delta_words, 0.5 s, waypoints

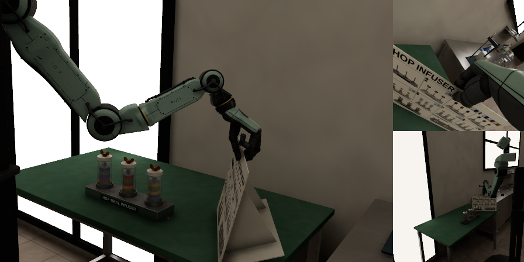R 166 372 1290, -4 100 0, 100 4 -6, 0, tips 20 47 148, 31 63 150, 8 64 149, -14 50 69. Base. Camera 660, 1 23 97, 100 -5 0

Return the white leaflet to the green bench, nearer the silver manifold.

R left 4 up 34 tipaway 0t503524490i497490496m499490495r500501498 B501500500
